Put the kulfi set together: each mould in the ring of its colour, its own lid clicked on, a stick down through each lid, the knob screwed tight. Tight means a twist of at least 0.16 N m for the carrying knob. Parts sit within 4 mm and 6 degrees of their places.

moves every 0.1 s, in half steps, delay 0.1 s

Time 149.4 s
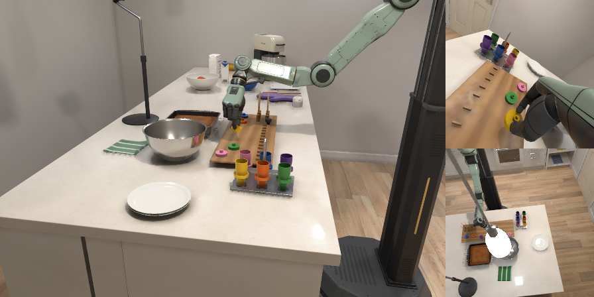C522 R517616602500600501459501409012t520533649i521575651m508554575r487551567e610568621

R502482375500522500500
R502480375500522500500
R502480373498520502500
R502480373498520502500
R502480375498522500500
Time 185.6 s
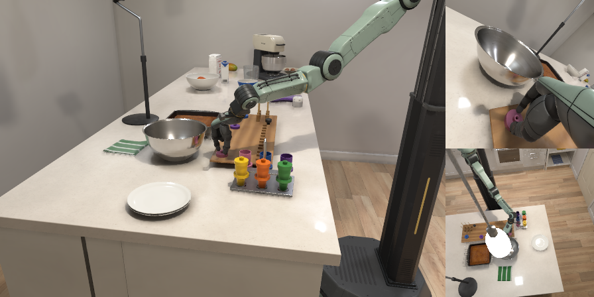C522 R501630570501600500441500581012t519533649i521576650m508552586r487548577e599550581

Rm500500496r500500497
Rm500500496r500500497
Rm500500496r500500497
Rm500500496r500501497
R500498500m500500496r500501497
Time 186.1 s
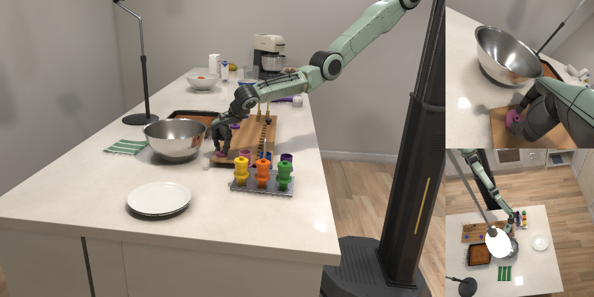C522 R501630570501600500441500581012t519533649i521575650m508553580r487549572e599550581

R500492500
R500482500m500501497r500501497
R502470498
R509458485
R520452470r499502499
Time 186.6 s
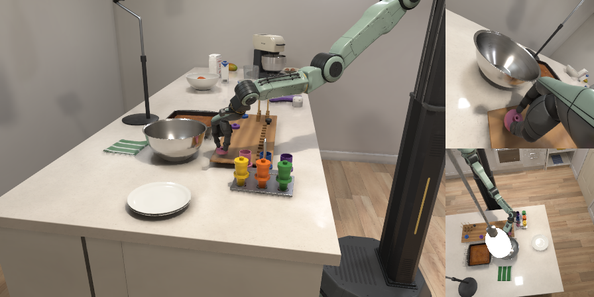C522 R502623568500600500441500581012t519533649i521576651m508554576r487550568e601553581

R536450449
R546450430
R553454415
R557458411
R553470417
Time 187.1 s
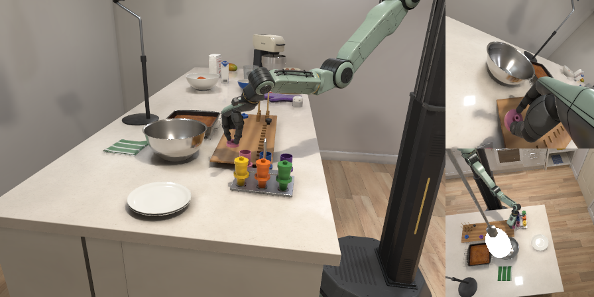C522 R515610549500600500441500581012t519533649i521576651m508554576r486552568e609557573

R546484430
R532496449
R520502470
R509504487
hold
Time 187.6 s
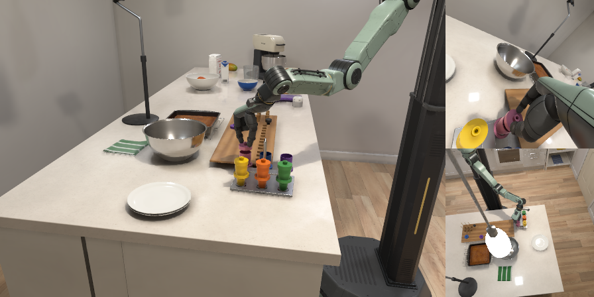C522 R523609537500600500441500581012t519533649i521576651m508554576r486552568e612556567

hold
R500498502500500498500
hold
R500500500
R500504500
